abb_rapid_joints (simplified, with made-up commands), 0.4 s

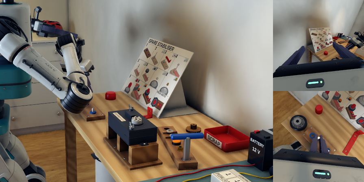R joints 48 24 -64 133 -138 98 42, 365 7 87, 35 35 -87, 70 -72 0, 9. L joints -40 34 71 122 -55 71 -38, 335 410 270, 80 -57 -17, -53 -81 24, 128. Torso joints 319. Base. Camera 122 -1586 560, 26 92 -28, 96 -27 2
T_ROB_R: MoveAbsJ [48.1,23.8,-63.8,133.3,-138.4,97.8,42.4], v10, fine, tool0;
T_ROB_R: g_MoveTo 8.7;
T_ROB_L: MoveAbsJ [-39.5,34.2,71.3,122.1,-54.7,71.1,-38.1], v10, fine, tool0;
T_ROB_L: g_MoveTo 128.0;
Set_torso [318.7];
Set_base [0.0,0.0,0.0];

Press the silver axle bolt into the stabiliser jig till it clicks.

T_ROB_R: MoveAbsJ [50.8,19.0,-68.8,130.9,-140.4,97.5,46.4], v80, fine, tool0;
T_ROB_R: g_MoveTo 0.0;
T_ROB_L: MoveAbsJ [-39.5,34.2,71.3,122.1,-54.7,71.2,-38.1], v10, fine, tool0;
Set_base [-0.2,0.0,0.0];
